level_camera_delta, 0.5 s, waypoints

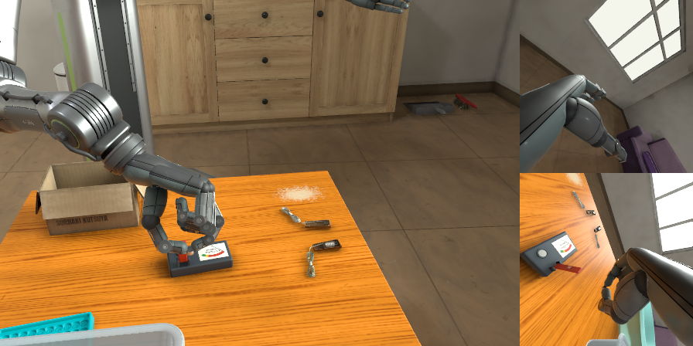R -103 440 552, 17 86 -48, 94 1 34, 0, tips 21 43 128, 22 66 130, 8 53 76, -12 51 68, -26 49 62. L 345 191 1381, 17 6 -98, -98 -8 -18, 114, tips 18 13 147, 25 -124 148, 5 -124 149, -15 -125 145, -33 -123 122. Camera 546, 0 48 88, 100 1 0

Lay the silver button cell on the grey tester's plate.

R475508579501452500500t500505498i501495498m500500500r500501499l500501499 L500500500500500500500
